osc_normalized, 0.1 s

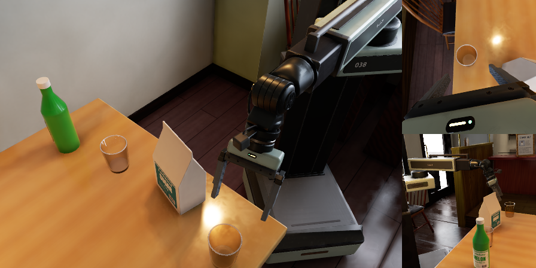R 545 -511 149, 33 -24 -91, -57 -82 1, 110. Camera 943 -648 770, -71 8 -70, 11 99 0

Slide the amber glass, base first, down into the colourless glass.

[0.000, 0.000, -0.062, 0.000, 0.000, 0.000, -1.00]
